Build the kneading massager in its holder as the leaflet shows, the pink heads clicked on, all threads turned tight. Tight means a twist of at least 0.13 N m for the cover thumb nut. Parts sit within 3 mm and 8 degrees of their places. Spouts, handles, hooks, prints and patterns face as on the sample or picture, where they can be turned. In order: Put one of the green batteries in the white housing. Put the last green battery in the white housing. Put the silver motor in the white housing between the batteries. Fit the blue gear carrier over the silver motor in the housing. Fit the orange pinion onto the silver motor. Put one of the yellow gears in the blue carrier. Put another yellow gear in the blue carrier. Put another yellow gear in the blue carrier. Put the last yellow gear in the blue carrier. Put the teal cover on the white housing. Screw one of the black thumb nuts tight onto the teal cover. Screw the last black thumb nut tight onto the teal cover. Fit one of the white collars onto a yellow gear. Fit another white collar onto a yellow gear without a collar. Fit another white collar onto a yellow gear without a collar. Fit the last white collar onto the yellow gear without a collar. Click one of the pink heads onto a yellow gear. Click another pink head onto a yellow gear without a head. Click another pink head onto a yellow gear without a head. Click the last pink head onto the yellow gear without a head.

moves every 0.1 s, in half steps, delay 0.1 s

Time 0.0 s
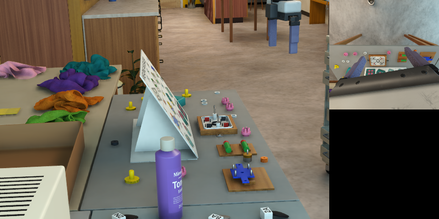C516 R576565601500600500525500403110e607528518

hold
B502498500
B507491500
B513483500
B519474500
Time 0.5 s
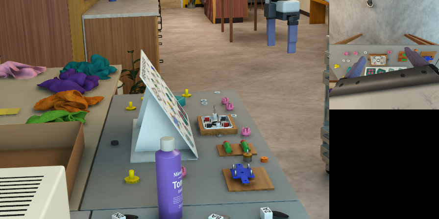C516 R573565603500600500526500403110e604528521

B525467501
B529463501
B530461501
B529461500
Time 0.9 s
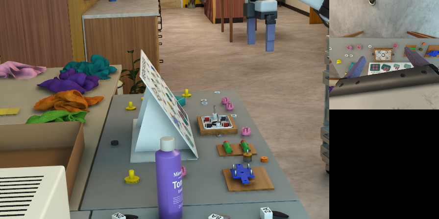C516 R559565614500600500526500403110e589528532

B527463501
B524468500
B519475500
B513484500
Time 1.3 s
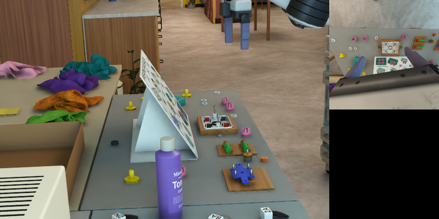C516 R545565624500600500526500403110e576528542

B506492501
hold
hold
hold
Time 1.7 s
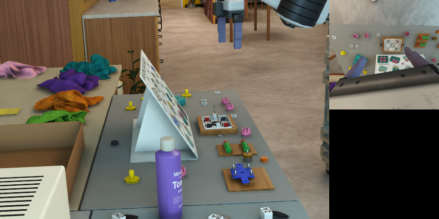C516 R544565626500600500526500403110e574528543

hold
hold
hold
R497514480500490500460e528482485
R493532457502478500460e558482468
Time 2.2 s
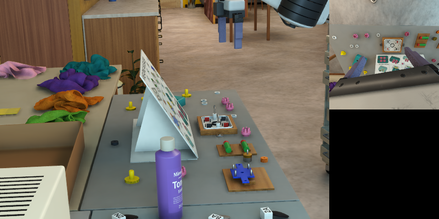C516 R543566624500600500528500404110e576527543

R490554429502460502460
R487568411502446502500
R485578397502438502500
R484582391503434504460
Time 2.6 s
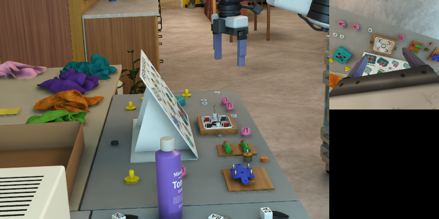C516 R541577610500600502554502416091e589529536

R484582389503434504460
R484582389503434504460
R484582389503434504464
R484582389501434504500
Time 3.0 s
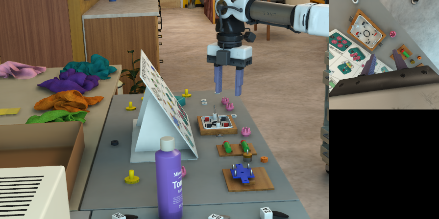C516 R537596585496600503589505455033e612542529

R482580393501434504500
R484576403499438504500
R491564431499454504500e531540503
R495550456498470502500
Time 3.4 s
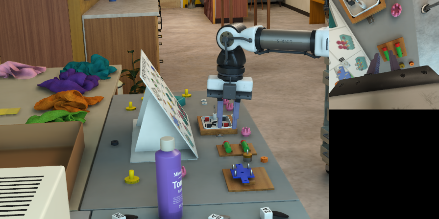C516 R535611566493600501600508495026e622550529

R497528482500484502500
R497510494
hold
hold
R500506502498502500500
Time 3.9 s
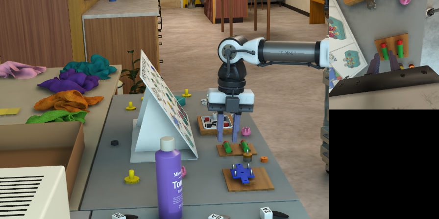C516 R534615563492600501600508502026e623552529

R503514504
R503518504
R500516500
R500512500
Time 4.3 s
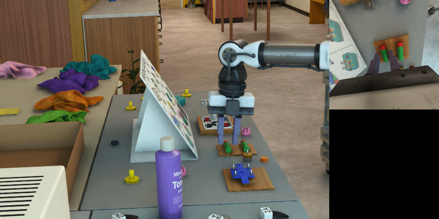C516 R535618564491600500600509501026e623553529

hold
R500502500
hold
R500500500500500500483
hold
R500500500
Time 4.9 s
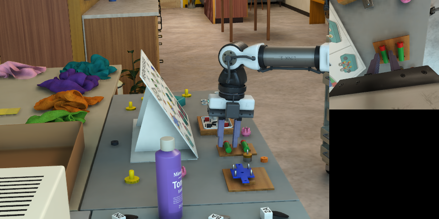C516 R535619564491600500600509501026e623554529

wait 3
R500500500500500500495
hold
hold
R498478511
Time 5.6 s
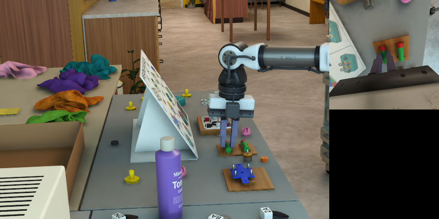C516 R535619564491600500600509501013e623554529

R495458529
R488448565
R482452598e432488503
R478456621e407494511
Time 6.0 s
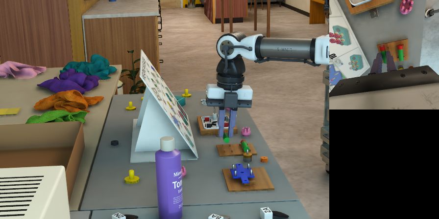C516 R533611573491600500600509501013e615550529

R477460628
R477466628
R478478621
R482508598
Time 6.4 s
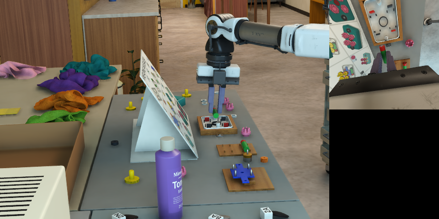C516 R528603598492600500600508501013e593548534

R487538571
R492554540e467536522
R497552519500500500500
R499534506
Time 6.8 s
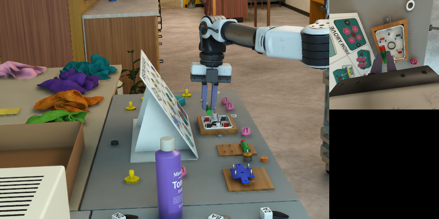C516 R526611611492600500600508501013e584553539

hold
hold
hold
hold
R500504500
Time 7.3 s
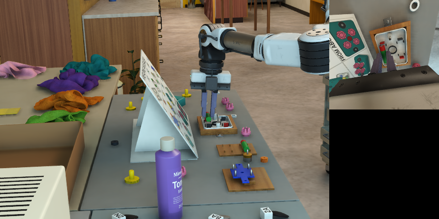C516 R526613612492600500600508501013e584554539

R500506500
R500510500
R500510500
R500510500
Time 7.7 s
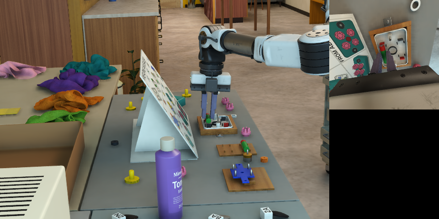C516 R526615612492600500600508501013e584555539

R500510500
R500512500
R500516498
R500518498
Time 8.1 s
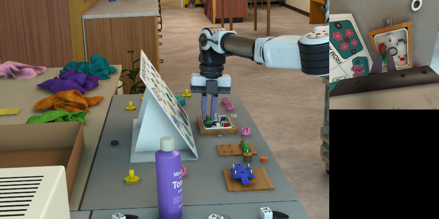C516 R526617612492600500600508501013e584556539

R500518500
R500518500
R500520500
R500524500
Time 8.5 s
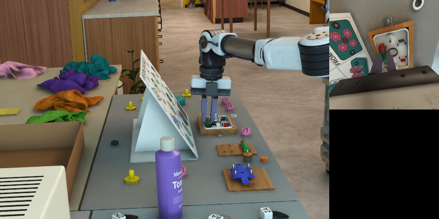C516 R526618612491600500600509501013e584556539

R500528500
hold
hold
R502516500
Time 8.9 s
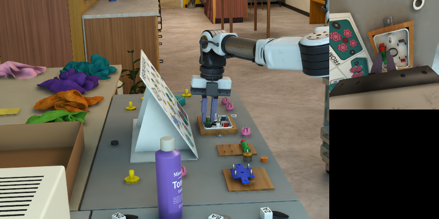C516 R526618612491600500600509501013e584556539

R502504500500500498510
R502502500500500498505
hold
hold
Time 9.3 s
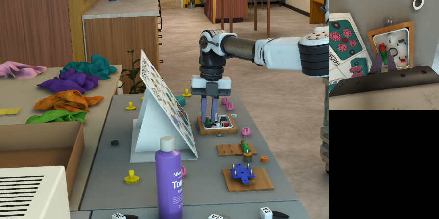C516 R526618612491600500600509501021e584556539

hold
hold
R500494500
R500472498
R503450491
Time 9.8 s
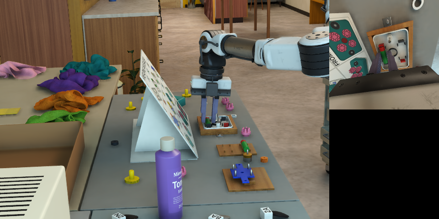C516 R526617612492600500600508501018e584555539

R512438472e526472484
R522442450e552476473
R534466421e584486466
R542492398500500500508
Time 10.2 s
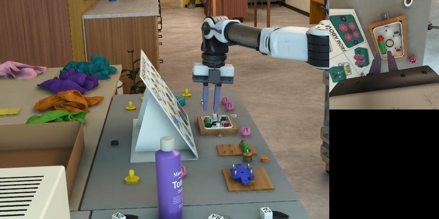C516 R529605604491600500600509501018e594550534

R549512380
R552522374
R552526376
R548526385e613508499
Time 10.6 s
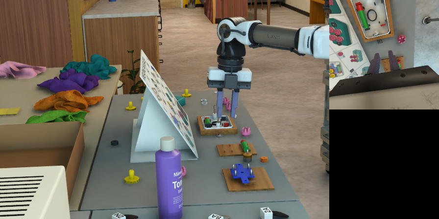C516 R539608580491600500600509501026e622549529

R538530413e584512504
R525532445
R512522474
hold
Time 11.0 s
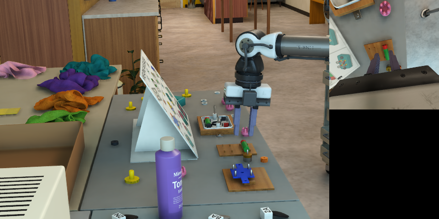C516 R546614565491600500600509501026e634551529

hold
hold
R500508502502500498500
R500518502
R498522500
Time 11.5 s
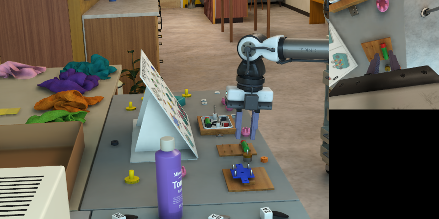C516 R546615564492600500600508501026e634552529

R498520500
R500514500
R500508500
hold
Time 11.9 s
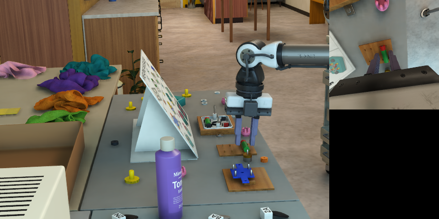C516 R546618564492600501600508501026e634553530

R500500500
R500500500500498500483
hold
hold
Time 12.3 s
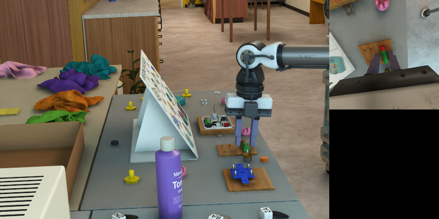C516 R546619564492600500600508502026e634553530

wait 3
R500500500500500500495
hold
hold
R500490502500498500500
R499482506500492500500
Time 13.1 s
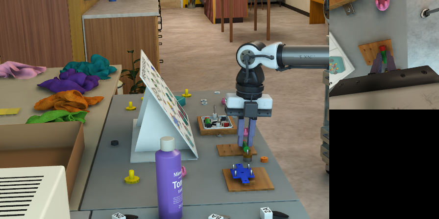C516 R546618564492600500600508503013e634553530

R496478515500482500500
R496482523500468500500
R495484531500454500500e478510500
R494484537500440500500e470516501
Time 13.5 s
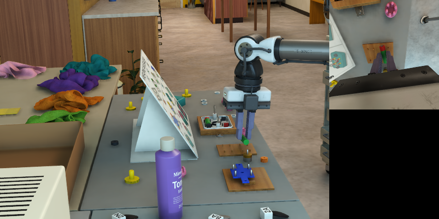C516 R545614569492600499597508523013e631553529

R491484542500430500500e462518500
R491484546500424500500e454516502
R492486550500420500500e446520505
R492484552500418500500e440520508
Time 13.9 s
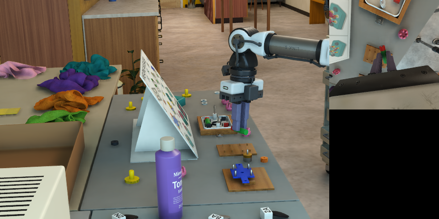C516 R543611578494600495572508569013e621557530

R490484552500418500500e436506507
R490484552500418500500e434480503
R490484552500420500500e434466503
R490484552500420500500e434458505
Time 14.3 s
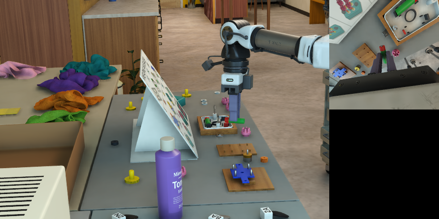C516 R541608588498600492524508597013e608554531

R492484552500418500500e433472513
R492484552500418500500e437462512
R492486552500418500500e441470514
R494490548500418500500
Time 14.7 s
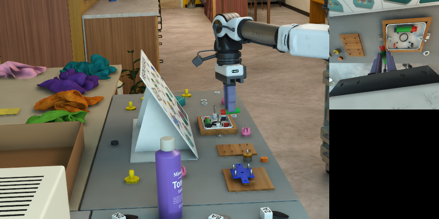C516 R540605599503600492467508594013e595547533

R493496546502418500500
R494502539500420500500
R496510535500420500500
R497516531500420500500
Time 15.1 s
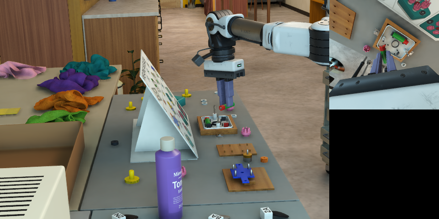C516 R539605607507600495422508562013e587549536

R496522525500422500500e487534510
R497528517500426500500e495536509
R498530512500438500500
R499526506500450500500
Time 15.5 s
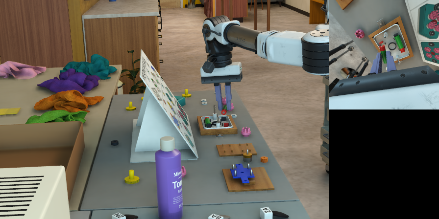C516 R538610611508600499402509515013e585556538

R501520504500466500500
R500516502500480500500
R500508500500490500500
hold
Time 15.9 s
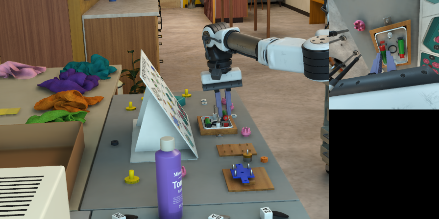C516 R538614612509600500400509498013e586558538

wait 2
R500502500
R498506500
R498510500
R500512500
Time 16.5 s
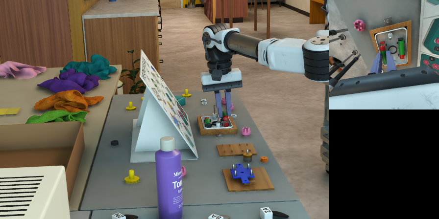C516 R538614612509600501400509498013e586559539

R500512500
R500510498
R500512500
R500516500
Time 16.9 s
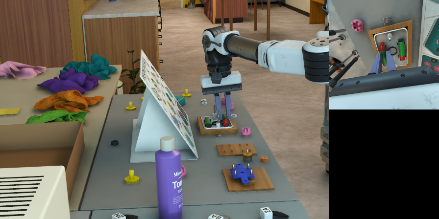C516 R538616612509600501400509498013e586559539

R500518500
R500516500
R500518498
R500520500
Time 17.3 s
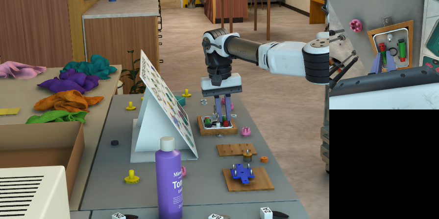C516 R538618612509600501400509498013e587560539

R500524500
R500528500
hold
hold
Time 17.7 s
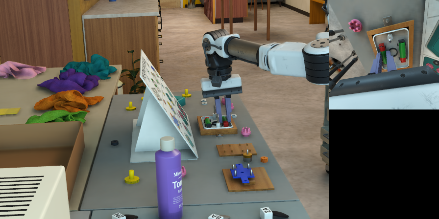C516 R538618612509600501400509498014e587560539

R500512498
R500502498500500500510
R500500500500500500505
hold
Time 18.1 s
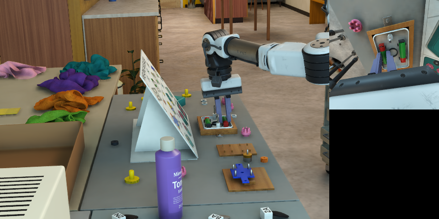C516 R538618612509600501400509498014e587560539

hold
hold
hold
R500498498500502500500
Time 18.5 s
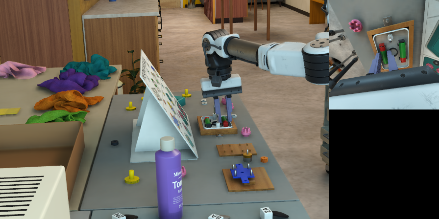C516 R538618612509600501400509498019e587560539

R499476496500504500500
R500452490500510500500
R503436471500520502500
R505438446501532504500e542464475
